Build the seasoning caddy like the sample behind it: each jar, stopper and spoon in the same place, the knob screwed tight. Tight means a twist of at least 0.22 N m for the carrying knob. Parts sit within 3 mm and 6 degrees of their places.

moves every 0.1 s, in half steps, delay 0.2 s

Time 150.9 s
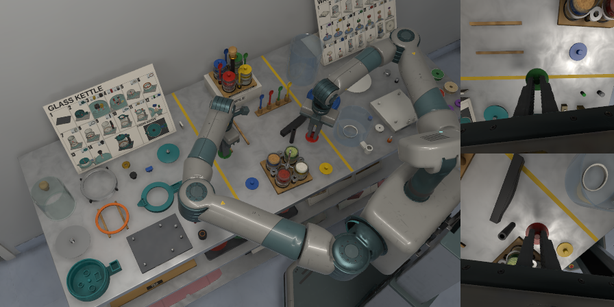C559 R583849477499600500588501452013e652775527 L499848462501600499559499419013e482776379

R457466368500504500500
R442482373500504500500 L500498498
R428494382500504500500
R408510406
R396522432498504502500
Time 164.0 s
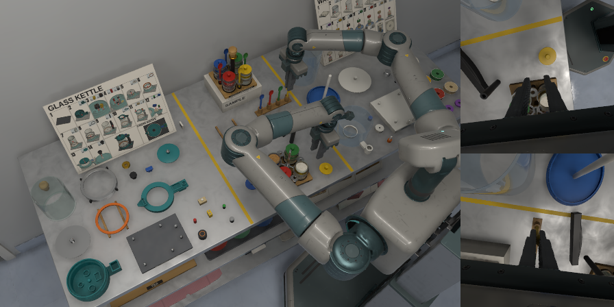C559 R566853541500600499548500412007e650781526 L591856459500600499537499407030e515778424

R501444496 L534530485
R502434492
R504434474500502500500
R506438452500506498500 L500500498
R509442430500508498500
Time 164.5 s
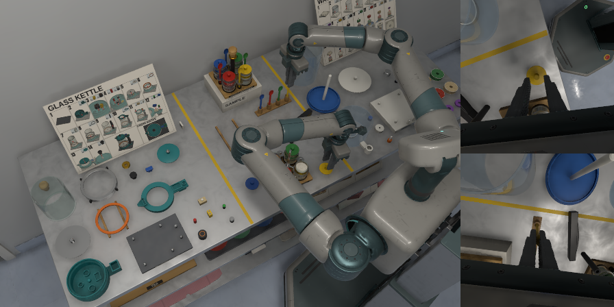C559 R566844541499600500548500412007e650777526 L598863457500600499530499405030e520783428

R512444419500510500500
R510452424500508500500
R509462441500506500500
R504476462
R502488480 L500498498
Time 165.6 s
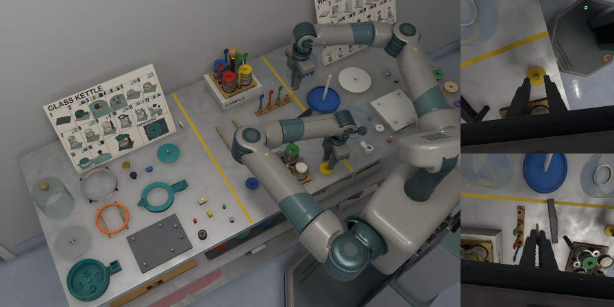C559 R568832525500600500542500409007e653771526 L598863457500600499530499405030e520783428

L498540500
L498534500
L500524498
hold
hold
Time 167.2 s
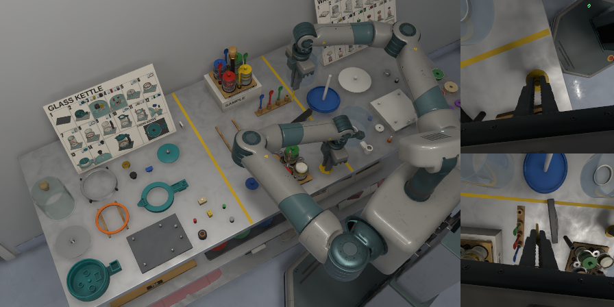C559 R568832525500600500542500409007e653771526 L598868457500600500530500404012e520785428

L458392485498506500500
L435402480498506500500
L416422473498506500500
L406458471500506500500
L404490471
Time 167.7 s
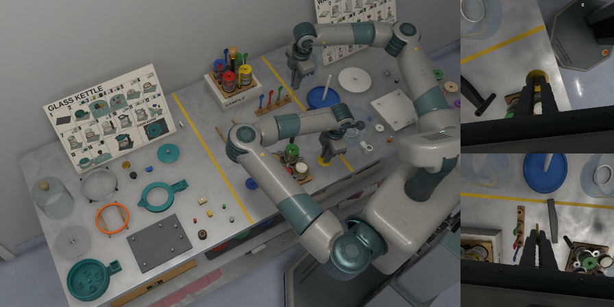C559 R568832525500600500542500409007e653770526 L590848455500600500526500404012e511772420

L418512474500504502500
L435518480
L462514488
hold
L495502495
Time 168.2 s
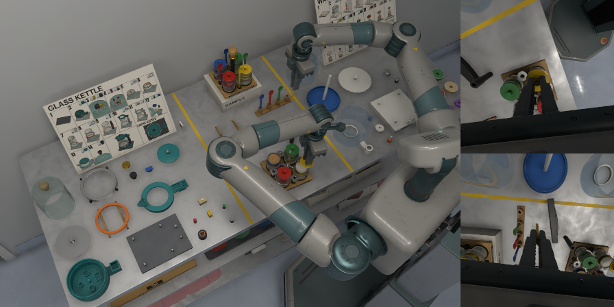C559 R568832525500600500542500409007e653770526 L573847450500600500523500403012e499773408

hold
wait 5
L498500498
L500504498
L500508498
L500510498
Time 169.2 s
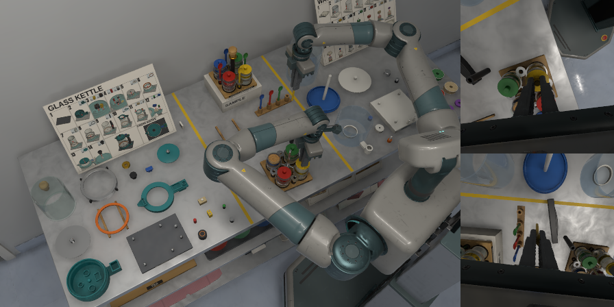C559 R568832525500600500542500409007e653770526 L572848450500600499523499403012e499773408

L500510498
L500510498
L500510498
L500510498
L500510498
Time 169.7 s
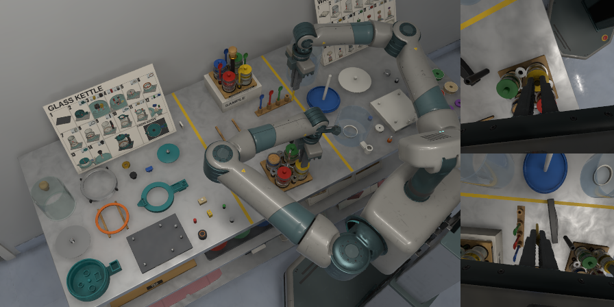C559 R568832525500600500542500409007e653770526 L572850450500600499523499403012e499775408

L501510496
L501508496
hold
hold
L500498498
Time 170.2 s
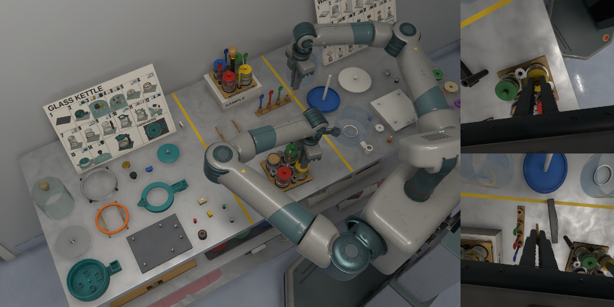C559 R568832525500600500542500409007e653770526 L572852450500600500523500403012e499776408

hold
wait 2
L501498496500500500515
L501498496500500500512
hold
L498486498
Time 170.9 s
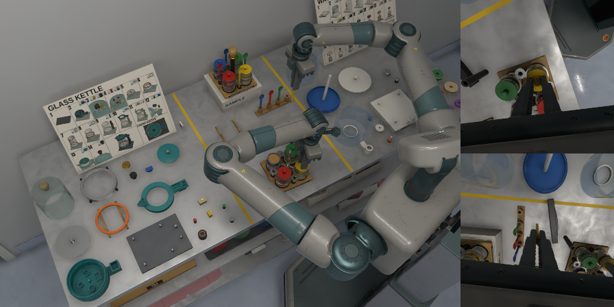C559 R568832525500600500542500409007e653770526 L572852450500600499523499403027e499776408

L498468498
L497436497
L492406498
L477388501500498500500
R501496496 L456382505
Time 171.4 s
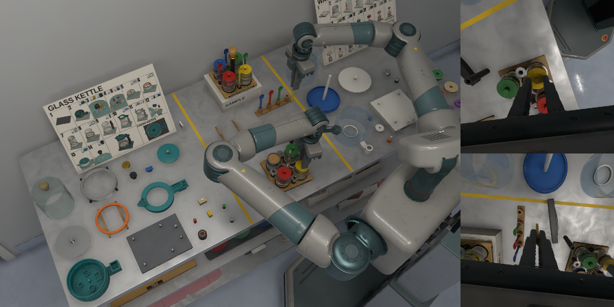C559 R568832525500600500542500409007e653770526 L571846450500600499523499403024e499771407

R501482494 L426404510500496500500
R500460492 L398432517
R502430480 L379470519500496500500
R506408462 L369498520e455514433
R513398439 L369522520
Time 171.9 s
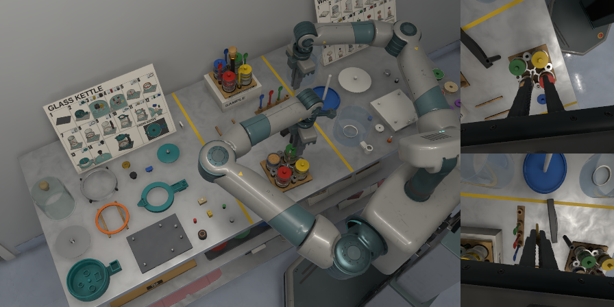C559 R568828524500600500542500409007e653768526 L559827452500600500525500403024e493762397

R518400416 L371536521500498500500
R520412398 L375548520500496502500
R523426386 L375556520
R519442377e485456486 L377562520502496502500
R514456370e475458484 L379564521
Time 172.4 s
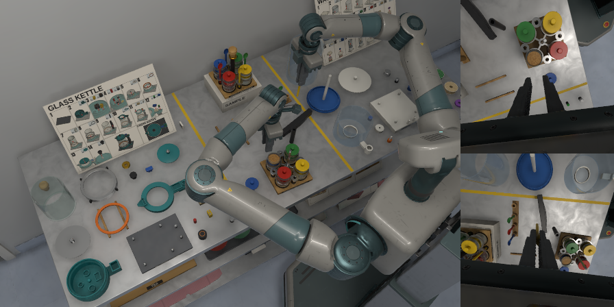C559 R571809510499600501542501409007e653758524 L532832457501600499527499404024e486769386

R505472364 L381566519
R496488360 L385564520502498502500
R488500360 L398558517
R479510360 L415548516502498502500
R477520364 L444532510
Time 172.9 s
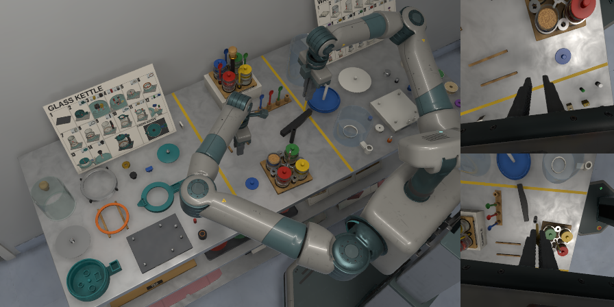C559 R571803481500600501542501409007e645750520 L506846462501600499529499404024e482778381

R476528366e412488464
R477542372e412496464
R478556378e410506462
R481576391
R486594407
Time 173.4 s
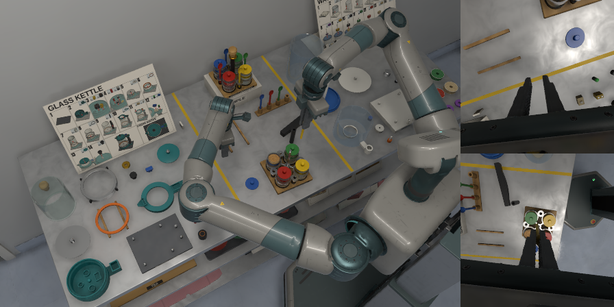C559 R567808457500600501542501409007e627747513 L499851463500600499529499404024e482780380

R493610431
R500618453
R506608475
R508592490
R509560498
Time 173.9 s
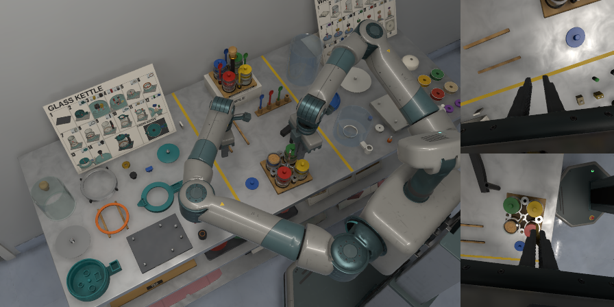C559 R564829441500600501542500409007e614757509 L498851463500600500529500404024e482780380

hold
R504510501
hold
hold
hold
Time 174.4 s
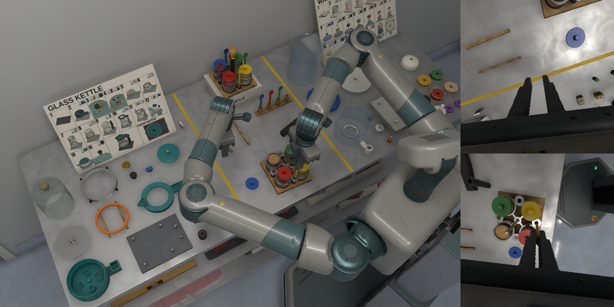C559 R565839441500600500542500409007e613763510 L499851463500600500529500404024e482780380

hold
hold
R504498501 L504498501
hold
R503500503
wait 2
R502498498
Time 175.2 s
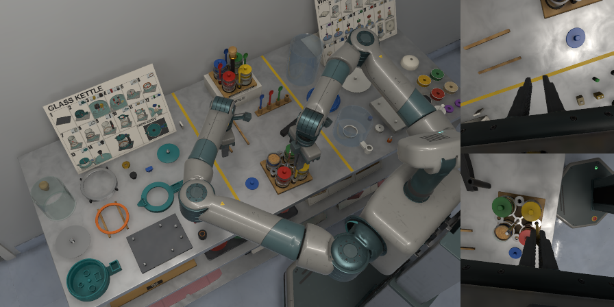C559 R565839441500600500542500409007e613763510 L499851464500600500529500404024e482780380

hold
R502498498
R502502500
R502506502
R502510502
R502512500
R502512498
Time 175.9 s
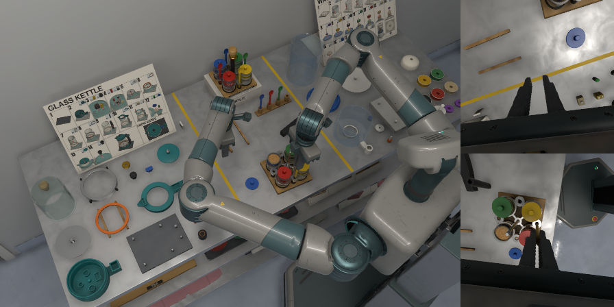C559 R565840441500600500542500409007e614764510 L499851464500600500529500404024e482780380

R502512498
R502512498e500506502
R502514498e500506502
R502512498
R502512498
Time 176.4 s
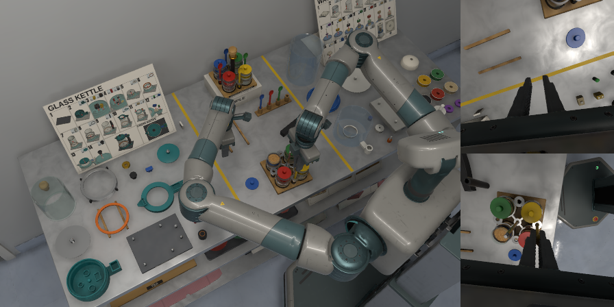C559 R565843441500600500542500409007e613765510 L499851464500600500529500404024e482780380

R500512500
R502512500
R502512500
R502512498
R502512498
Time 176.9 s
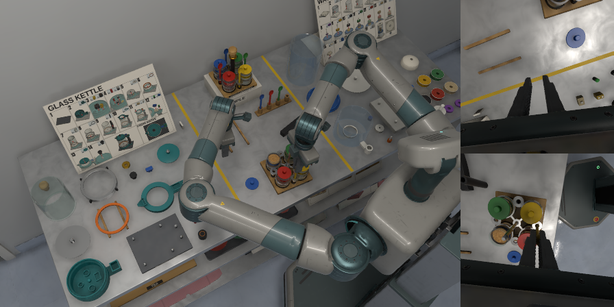C559 R565846441500600500542500409007e613767510 L499851464500600500529500404024e482780380

R502514498
R502512500
R502512500
R502512498
R502512498
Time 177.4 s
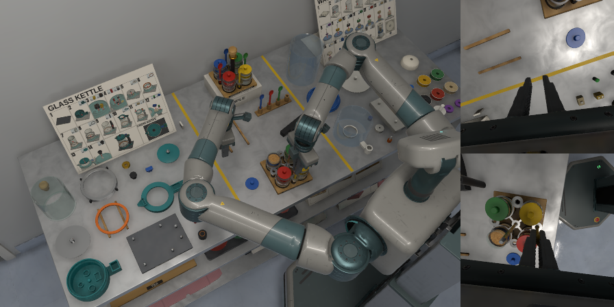C559 R565848442500600500542500409007e612769511 L499851464500600500529500404024e482780380

R502512498
R502510498
hold
hold
R502498500
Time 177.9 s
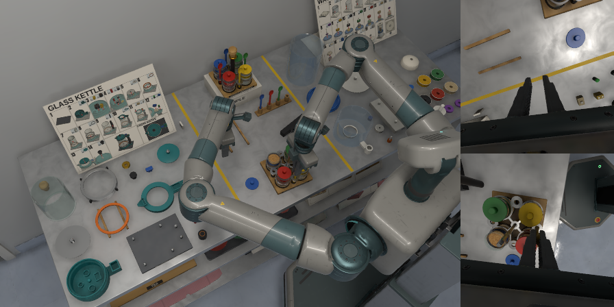C559 R565850441500600500542500409007e612770511 L499851464500600500529500404024e482780380

L502498500
hold
hold
R502498498502500500519
hold
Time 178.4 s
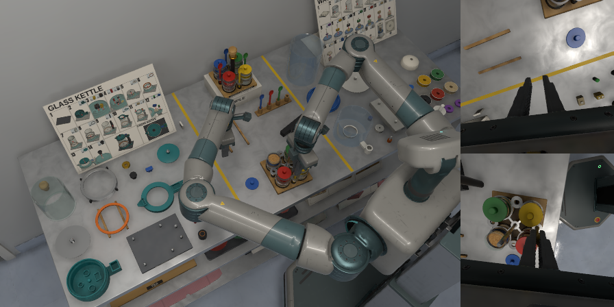C559 R565850442500600500542500409008e612770511 L499851464500600500529500404024e482780381

hold
hold
hold
R502488500498500500500
R502472500
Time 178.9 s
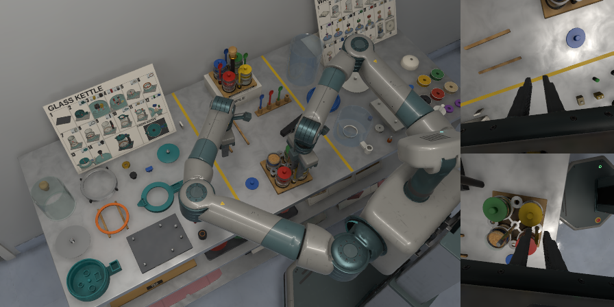C559 R565850441500600501542501409026e612770510 L499851464500600500529500404024e482780381

R502450500
R502432498
R503416505
R504402517
R506406546500498500500
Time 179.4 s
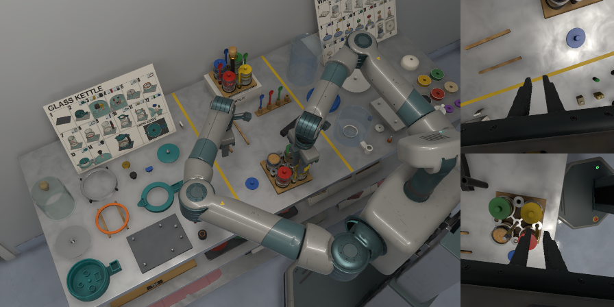C559 R565841442500600500542500409026e614764510 L499851464500600500529500404024e482780381

R508420584
R510450613
R512476634500498500500e598508548
R510500639e594522545 L504486499
R508512641e586528539 L506466499
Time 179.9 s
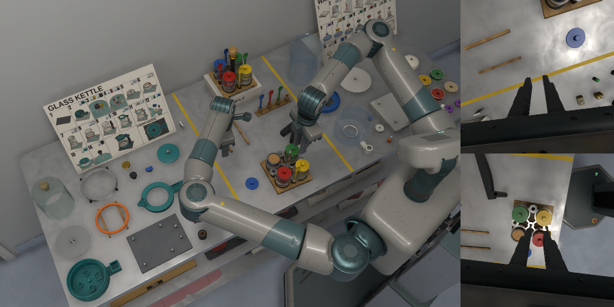C559 R566827458500600499543500410026e628758517 L499851464500600500529500404024e482780381

R508518641502498500500e579534534 L519442498
R506516641502496500500e570532528 L539422498500500500509
R506518643e561528522 L567420500
R506518643e553528518 L595432504
R504520642502498500500 L615454515
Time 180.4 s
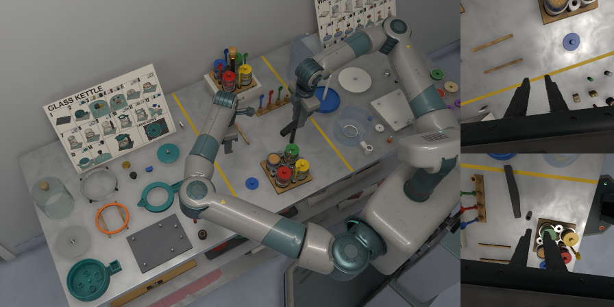C559 R567830487500600499545499411026e645764524 L504840464500600500529500404033e483774381

R504522642502498500500 L623476527
R502524642 L624490543
R502524640502498500500 L619500557
R503524638502498500500 L615508564
R503524638504496501500 L615516566
